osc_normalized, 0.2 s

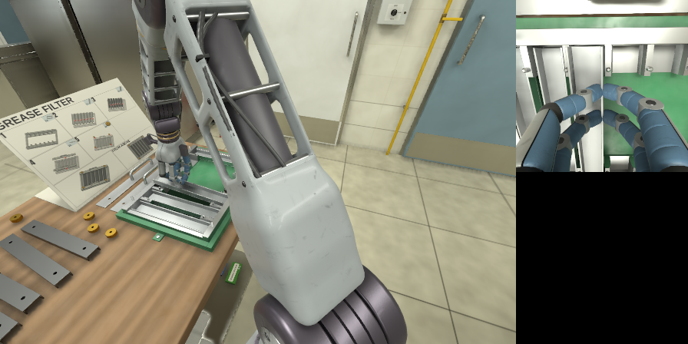R 855 -127 55, 5 2 -100, 38 -92 0, 0, tips 18 -5 145, 18 6 146, -18 6 146, -18 -6 145. Base. Camera 277 126 535, 53 -58 -62, -74 -67 0

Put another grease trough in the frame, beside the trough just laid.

[0.004, 0.001, -0.037, -0.012, 0.026, 0.001, 1.00, 0.000, 0.000, 0.000, 0.000, 0.000, 0.000, 0.000, 0.000, 0.000, 0.000, 0.000, 0.000, 0.000, 0.000, 0.000]
